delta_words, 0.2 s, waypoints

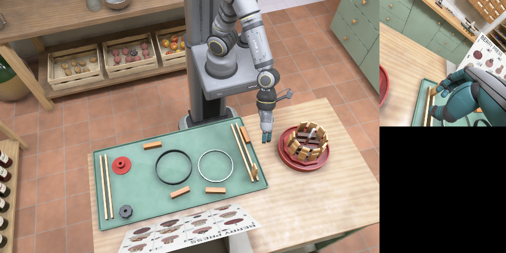R 229 960 537, 9 100 -2, -19 0 -98, 26, tips 12 20 104, 20 59 106, 5 58 105. Base. Camera 1128, -5 85 52, 100 5 0

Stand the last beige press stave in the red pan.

R left 8 down 4 near 18 cw 12 tipright 1 close 1t500500500i500500500m500500500 B500500500
